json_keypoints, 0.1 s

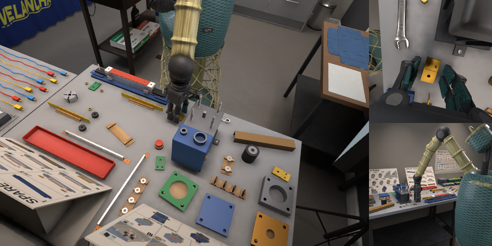R 660 -234 19, 0 0 -100, 75 -66 0, 54. Base. Camera 1212 -364 668, -60 18 -78, 19 98 8
{"arm": {"points": [660.4, -234.3, 139.5, 632.4, -209.8, 19.5, 688.3, -258.7, 19.4]}, "base": [0.0, 0.0, 0.000]}

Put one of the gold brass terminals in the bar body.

{"arm": {"points": [659.6, -234.3, 138.9, 646.7, -222.9, 19.0, 672.5, -245.5, 18.9]}}
